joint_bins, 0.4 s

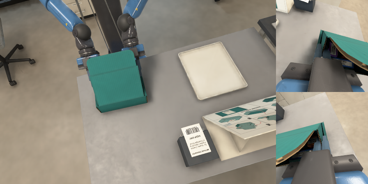R joints -31 -22 106 -40 -41 55, 443 -109 113, 81 -1 -58, -4 -100 -5, 6. L joints -36 -20 104 -44 -45 61, 443 88 111, 81 2 -58, 6 -100 5, 6. Torso joints 798. Base. Camera 862 73 805, -43 0 -90, 19 98 -10

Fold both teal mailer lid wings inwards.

128 127 129 128 127 128 50 128 128 128 128 128 128 1 128 128 128 128
